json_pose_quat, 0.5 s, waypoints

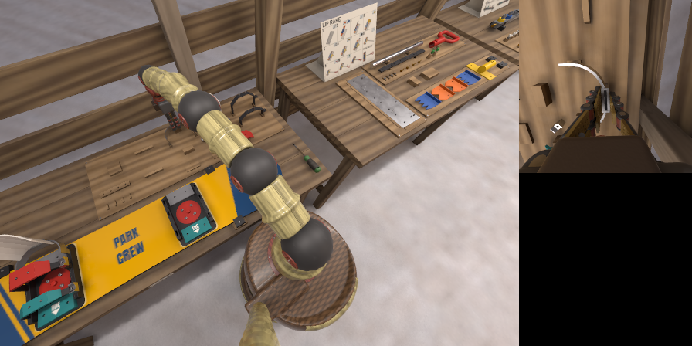R 862 73 53, 1 0 -100, 100 -8 1, 14. Base. Camera 35 154 865, 38 -28 -88, -59 -81 1
{"arm": {"position": [0.862, 0.073, 0.053], "rotation": [0.003, 0.735, 0.678, 0.004], "gripper": 0.014}, "base": [0.000, 0.000, 0.000]}

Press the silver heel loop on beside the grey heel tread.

{"arm": {"position": [0.862, 0.073, 0.069], "gripper": 0.000}}
